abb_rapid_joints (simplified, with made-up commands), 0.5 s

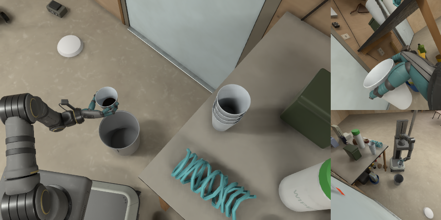R joints -18 71 0 102 80 -85 78, 499 -75 807, 90 -42 -11, -42 -91 3, 81, tips 12 -13 102, 17 85 106, 4 78 106. Torso joints 541. Camera 66 -374 1879, 37 5 -93, 15 -99 0
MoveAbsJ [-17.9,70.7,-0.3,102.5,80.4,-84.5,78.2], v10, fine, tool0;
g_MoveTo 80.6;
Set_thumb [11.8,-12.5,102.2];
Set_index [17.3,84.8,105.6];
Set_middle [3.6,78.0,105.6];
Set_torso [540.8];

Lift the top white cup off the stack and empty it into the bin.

MoveAbsJ [-18.6,71.0,-1.0,102.1,80.9,-83.9,78.4], v40, fine, tool0;
g_MoveTo 66.3;
Set_thumb [12.7,-2.6,104.4];
Set_index [17.7,76.5,107.9];
Set_middle [3.8,76.0,105.6];
Set_torso [522.4];
